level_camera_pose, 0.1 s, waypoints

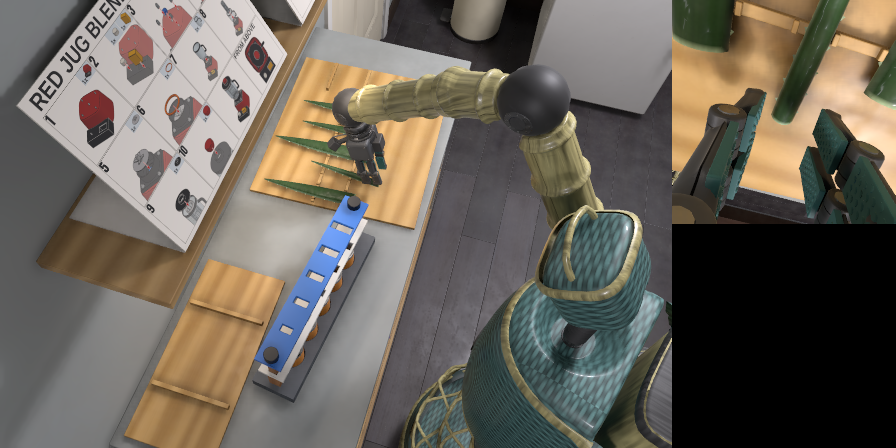R 90 1299 945, 26 96 -7, 27 -1 96, 38. Base. Camera 2223, 0 86 52, 100 0 0
R523825486526596493527499596038 B500500500

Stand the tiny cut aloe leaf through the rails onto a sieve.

R513818489528596499529492595044
